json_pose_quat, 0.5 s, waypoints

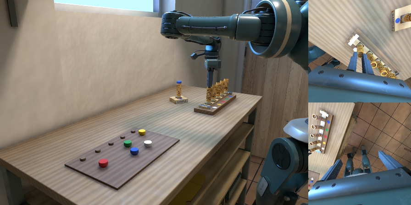R 400 -121 376, 0 0 -100, 0 -100 0, 110. L 416 273 141, 0 -1 -100, 98 -18 0, 15. Base. Camera -690 648 392, 95 -9 -29, -10 -100 0
{"right": {"position": [0.400, -0.121, 0.376], "rotation": [0.000, -1.000, 0.001, 0.000], "gripper": 0.110}, "left": {"position": [0.416, 0.273, 0.141], "rotation": [0.004, 0.768, 0.640, -0.001], "gripper": 0.015}, "base": [0.000, 0.000, 0.000]}

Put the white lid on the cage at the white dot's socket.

{"right": {"position": [0.399, -0.121, 0.377], "rotation": [0.001, -1.000, 0.001, 0.000]}, "left": {"position": [0.353, 0.380, 0.135], "rotation": [0.004, 0.769, 0.639, 0.000], "gripper": 0.029}}
